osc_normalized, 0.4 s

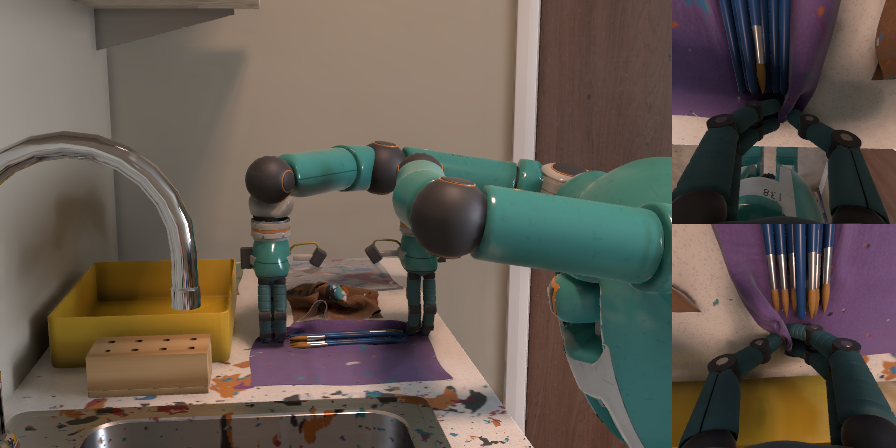R 603 -64 15, 0 1 -100, 2 100 1, 5, tips 0 -11 144, 12 12 145, -12 12 145. L 377 -70 16, 1 -1 -100, -4 -100 1, 7, tips 0 12 144, 12 -12 145, -12 -12 145. Base. Camera 637 1159 412, -11 -98 -18, -99 11 -1

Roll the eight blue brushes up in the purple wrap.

[0.000, 0.000, 0.000, 0.000, 0.000, 0.000, 0.84, 0.000, 0.000, 0.000, 0.000, 0.000, 0.000, 0.000, 0.000, 0.000, 0.000, 0.000, 0.000, 0.000, 0.000, 0.000, 0.82, 0.000, 0.000, 0.000, 0.000, 0.000, 0.000, 0.000, 0.000, 0.000, 0.000, 0.000, 0.000]
